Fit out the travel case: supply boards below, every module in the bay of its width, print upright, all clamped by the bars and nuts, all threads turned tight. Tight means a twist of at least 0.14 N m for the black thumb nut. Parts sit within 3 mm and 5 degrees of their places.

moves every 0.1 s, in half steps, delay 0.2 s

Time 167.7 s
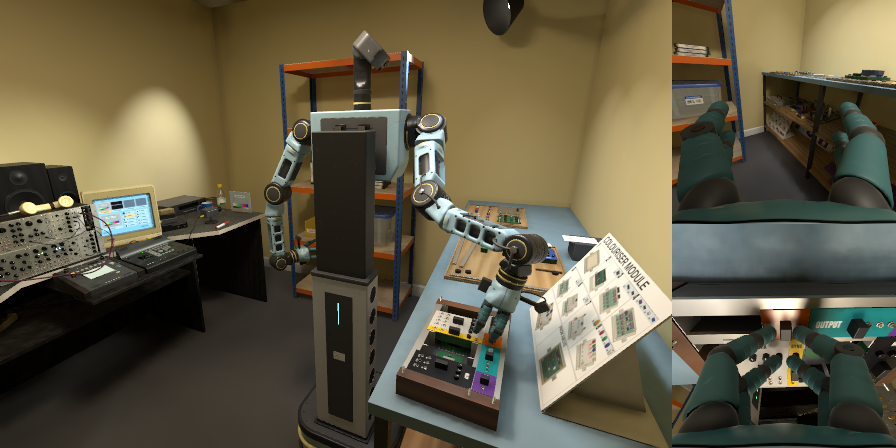C516 R587623431476597510452497412016t519485630i519517631m481512630r481488630e566558494 L480642628585490551551496414112t519566631i519434631m481434631r481566631e438571602

R537454560500450500500r500498500
R559468594502422501500m500501500
R576484616502404501500
R582494624502396501500
R587500627504394501500
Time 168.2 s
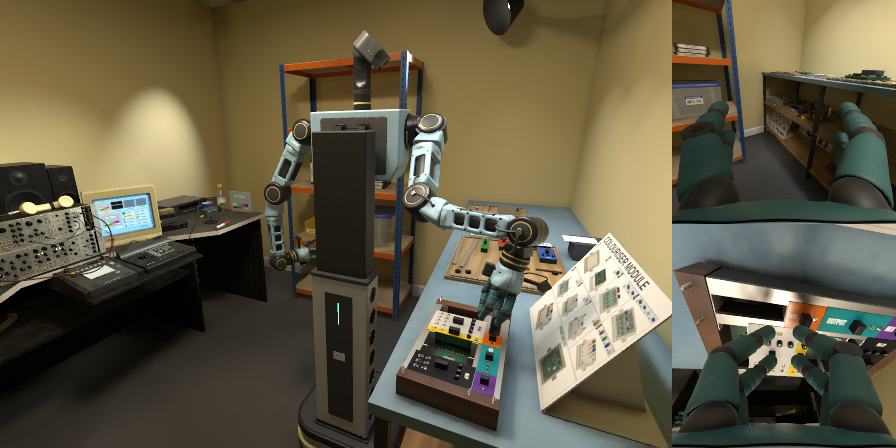C516 R594615441474597500482496402017t519484631i519517631m481516631r481484631e558561500 L480642628585490551551496414112t519566631i519434631m481434631r481566631e438571602

R590502629504392501500
R590502631504392501500
R591502632504392501500
R593502634504392501500
R594502636504390501500
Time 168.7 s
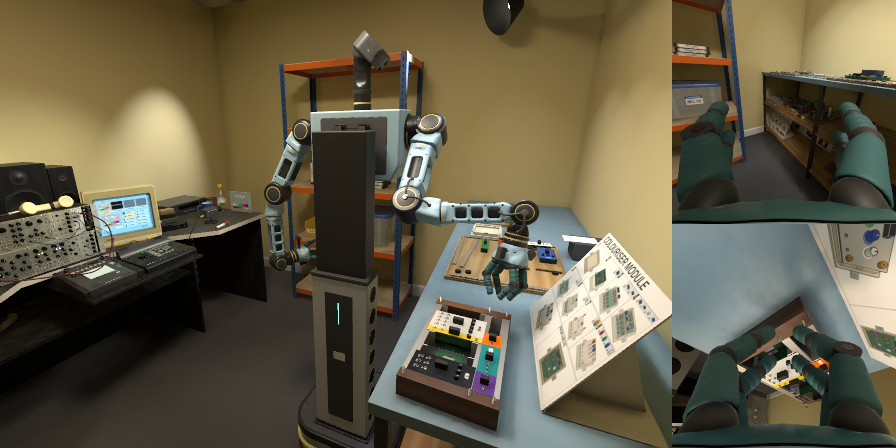C516 R612614467480596482557496418017t519484631i519517631m481516631r481483631e553564506 L480642628585490551551496414112t519566631i519434631m481434631r481566631e438571602

R594502638502390501500
R593502640502390501500
R592502643502390501500
R590502645502390501500
R591502647502390501500
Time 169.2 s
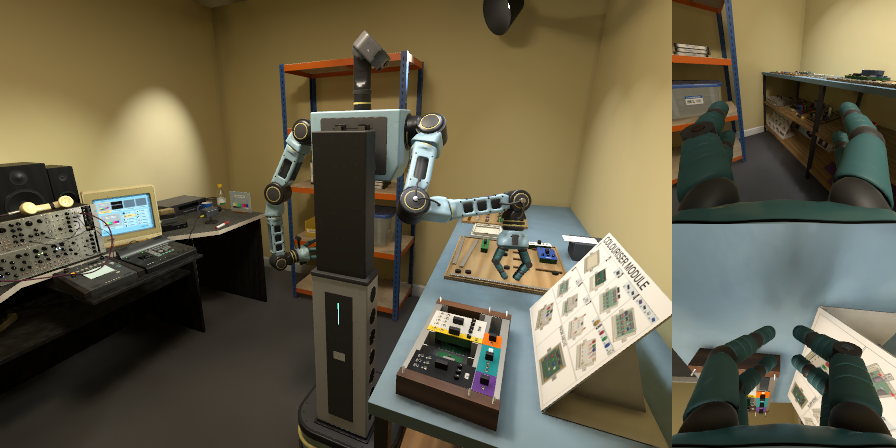C516 R634615498499596473600499491017t519484631i519517631m481516631r481483631e560564503 L480642628585490551551496414112t519566631i519434631m481434631r481566631e438571602

R587502650502390501500
R586500653502390501500
R583500656502390501500
R579500659502390501500
R576500660502390501500
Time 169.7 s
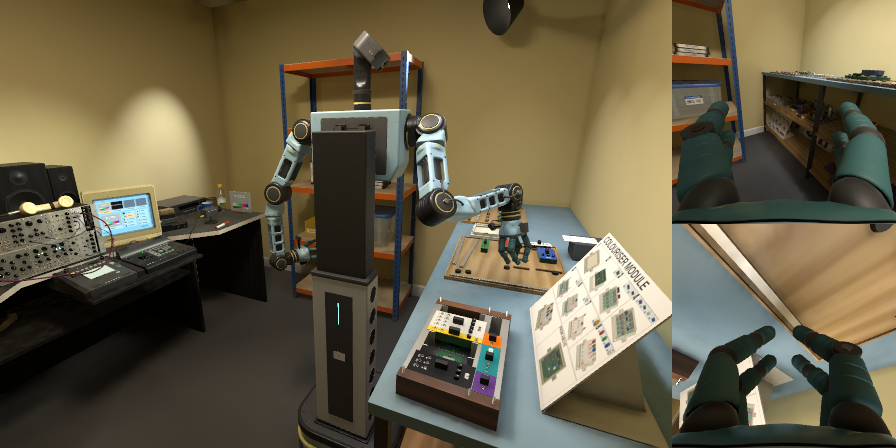C516 R652615526516596478581500559017t519484631i519517631m481516631r481483631e580565500 L480642628585490551551496414112t519566631i519434631m481434631r481566631e438571602

R572500663502390501500
R566500662502390501500
R562500663502390499500
R558498664502390499500
R556498665504390501500
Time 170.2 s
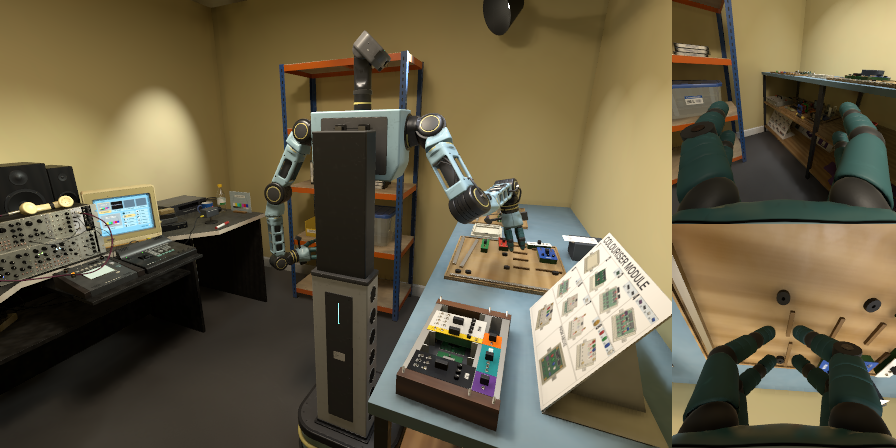C516 R667615561525597495514501599017t519484631i519517631m481516631r481483631e606562507 L480642628585490551551496414112t519566631i519434631m481434631r481566631e438571602

R554498664504390501500
R553496662504390499500e582476610
R551498654504394499500e565482621
R545502641504402499500e546486628
R536512615504420499500
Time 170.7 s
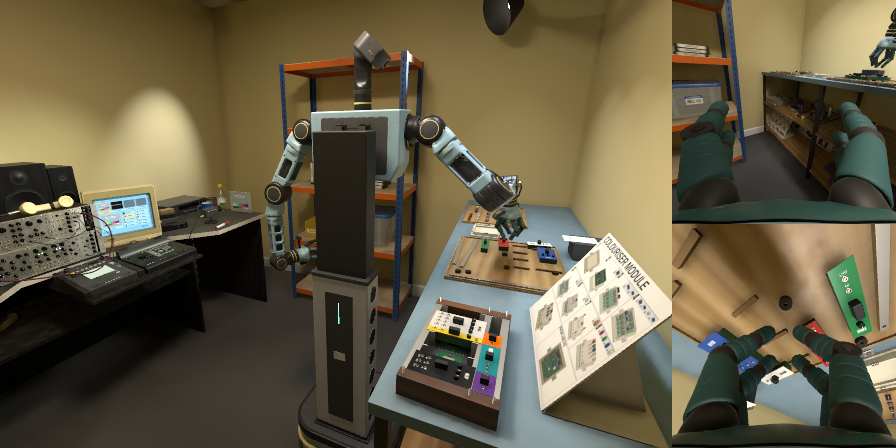C516 R679616596519597515438500579017t519484631i519517631m481516631r481483631e626557528 L480642628585490551551496414112t519566631i519434631m481434631r481566631e438571602

R523522583503442497500
R514522550501464498500
R505514524501482498500
hold
hold
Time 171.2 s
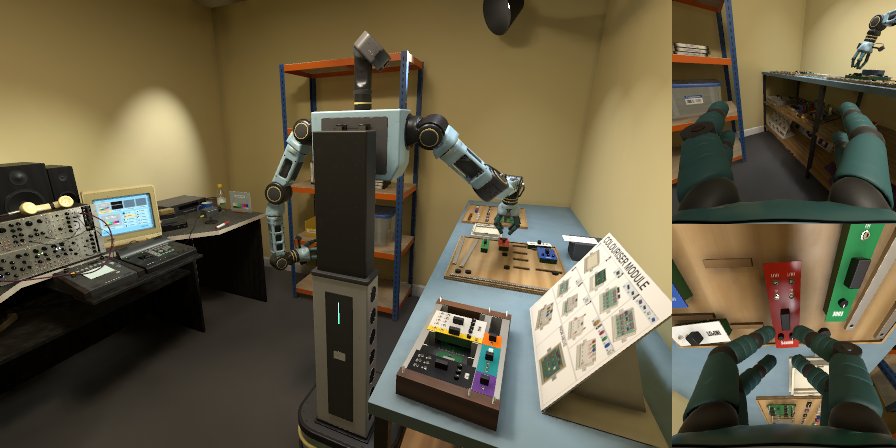C516 R685620617510597523409500541017t519484631i519517631m481516631r481483631e630556547 L480642628585491551551496414112t519566631i519434631m481434631r481566631e438571602

hold
hold
hold
hold
R499498496
hold
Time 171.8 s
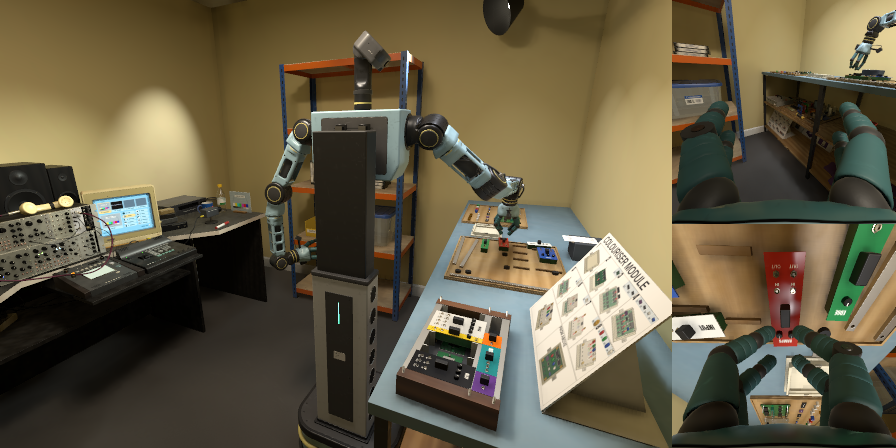C516 R685620617510597523408500540017t519484631i519517631m481516631r481483631e630556547 L480642628585490551551496414112t519566631i519434631m481434631r481566631e438571602

hold
hold
R496510499
R496520501
R496528501
R498528501
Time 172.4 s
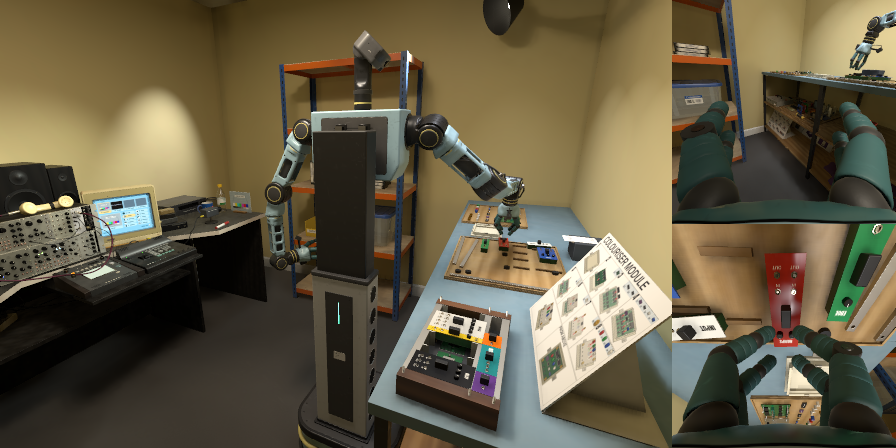C516 R685621617510597523408500540017t519484631i519517631m481516631r481483631e630556547 L480642628585491551551496414112t519566631i519434631m481434631r481566631e438571602

R498526499
R498522499502500499500
R498514499
hold
hold
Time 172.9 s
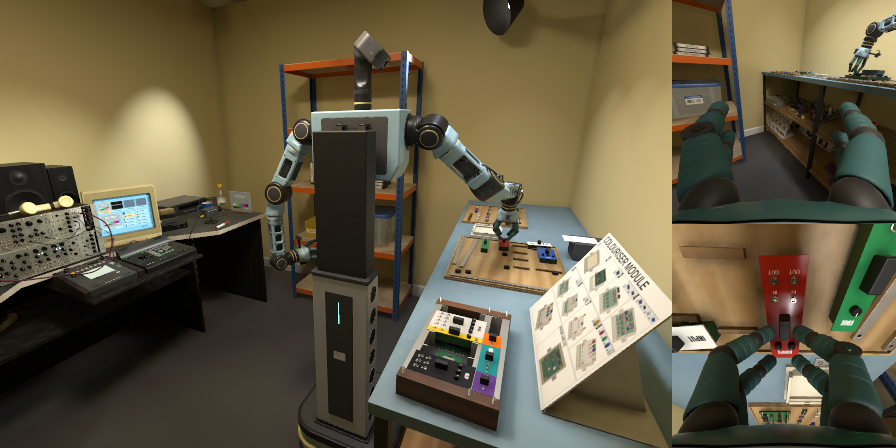C516 R685627617510597524408500540017t519484631i519517631m481516631r481483631e629557549 L480642628585490551551496414112t519566631i519434631m481434631r481566631e438571602

hold
Rt500505500i500494500m500496501r500504501
hold
Rt500505500i500494500m500495500r500504500
Rt500503500i500499500m500494500r500506500
Rt500500499i500499499m500494499r500506499
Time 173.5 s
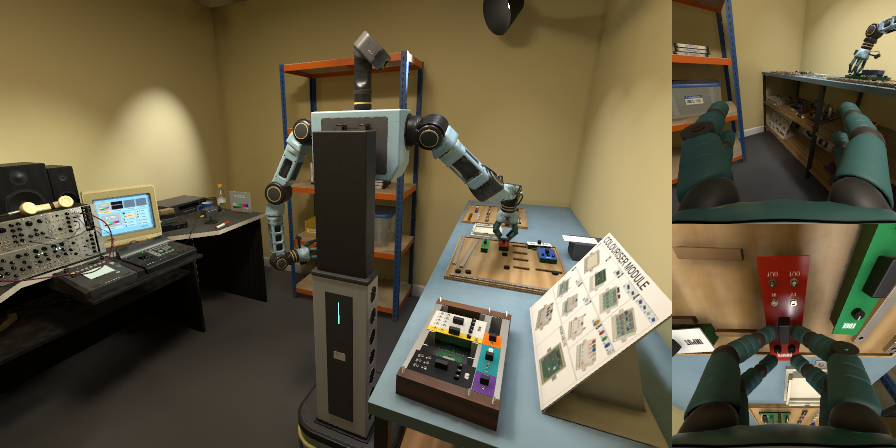C516 R685628617510597524408500540010t519487631i519513632m481514632r481486631e629557549 L480642628585490551551496414112t519566631i519434631m481434631r481566631e438571602

Rm500494500
R498500499m500495500r500505500
Ri500498499m500498500r500503500
Rt500509497i500485494m500488494r500512494
Rt500517492i500474486m500477485r500523485
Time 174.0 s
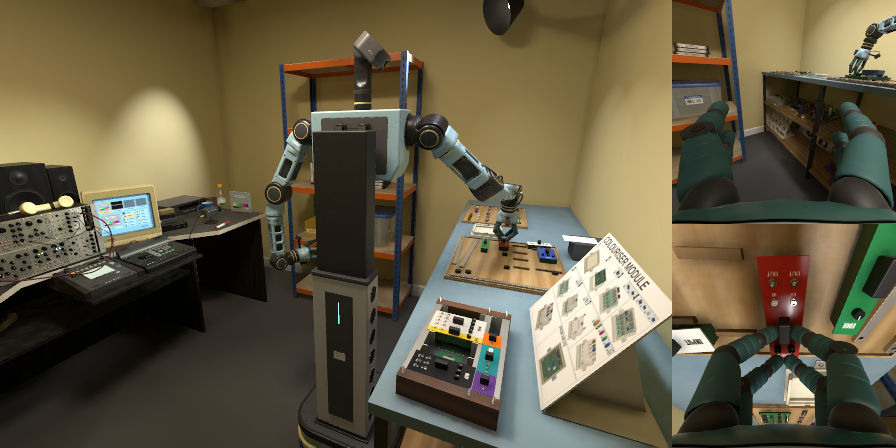C516 R685628617510597524408500540010t519487631i519513631m481507632r481493631e628557549 L480642628585490551551496414112t519566631i519434631m481434631r481566631e438571602

R499496498t500522488i500467479m500469477r500530478
R499484498m500470478
R499468498m500471479
R498450499r500528480
R498440499
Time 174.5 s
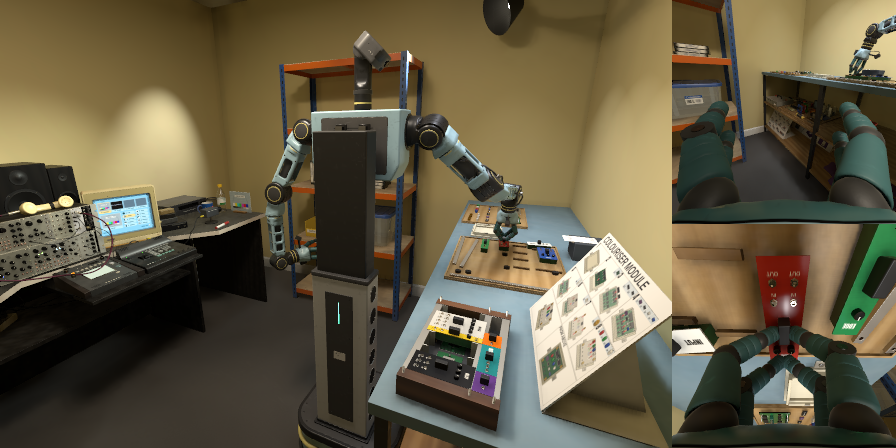C516 R685627617510597524408500540005t519490630i519511631m481505630r481495630e629557548 L480642628585491551551496414112t519566631i519434631m481434631r481566631e438571602

R498442499
R499452498
R498470499
hold
hold
